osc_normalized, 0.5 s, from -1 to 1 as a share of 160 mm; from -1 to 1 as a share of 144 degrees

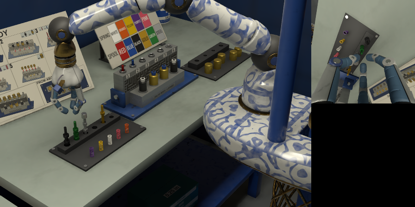R 479 423 139, 0 -1 -100, 100 1 0, 18, tips 0 -17 146, 15 8 146, -14 9 146. Base. Camera -531 1280 938, 54 -67 -52, -78 -62 -1

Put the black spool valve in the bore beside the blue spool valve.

[-0.021, 0.179, -0.126, 0.000, 0.000, 0.000, 0.75, 0.000, 0.000, 0.000, 0.000, 0.000, 0.000, 0.000, 0.000, 0.000, 0.000, 0.000, 0.000]
